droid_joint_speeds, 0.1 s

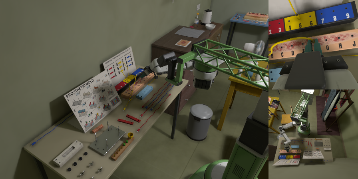R joints 58 80 -103 111 46 -53 51, 956 -38 75, 62 17 -77, 27 -96 0, 11. Torso joints 362. Base. Camera -275 1103 1086, 63 -53 -57, -65 -76 -1

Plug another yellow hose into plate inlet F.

[0.00, -0.07, -0.04, -0.02, -0.09, 0.01, 0.01, 1.00, 0.000, 0.000, 0.000, 0.00]
